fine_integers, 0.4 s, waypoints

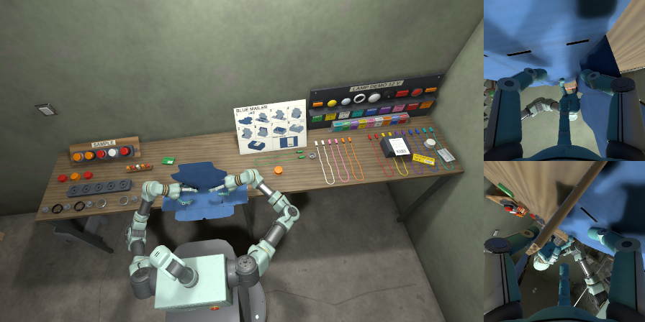R 537 -68 905, 7 90 -44, -99 0 -14, 85, tips 0 -52 147, 42 25 147, -44 26 147. L 524 65 899, 10 -75 -66, 93 30 -20, 61, tips 0 38 146, 34 -19 146, -33 -19 147. Base. Camera -188 -295 2238, 55 4 -83, -9 -99 -10
53726,-6785,90528,-15684,14420,8257,8509,0,-5172,14686,4222,2477,14683,-4405,2564,14664,52379,6467,89898,13570,20372,-8382,6063,0,3764,14612,3370,-1939,14648,-3332,-1915,14654,0,0,0

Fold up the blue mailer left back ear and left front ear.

53804,-6861,88899,-15713,14302,8148,11165,0,-4972,14687,8723,3378,13483,-4371,2577,14661,52514,6443,89835,13566,20380,-8395,6224,0,3985,14726,3378,-1928,14642,-3347,-1912,14647,-2,-21,-1
